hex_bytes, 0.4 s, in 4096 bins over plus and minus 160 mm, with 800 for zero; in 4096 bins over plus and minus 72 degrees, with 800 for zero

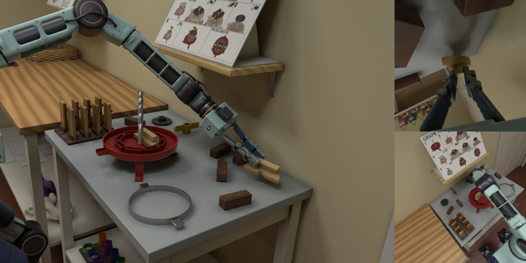R 194 472 1009, 72 54 -43, 62 -25 74, 17. Base. Camera 550, 2 37 93, 100 -5 0

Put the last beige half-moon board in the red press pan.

7475D159281894BB1CFFF800800800
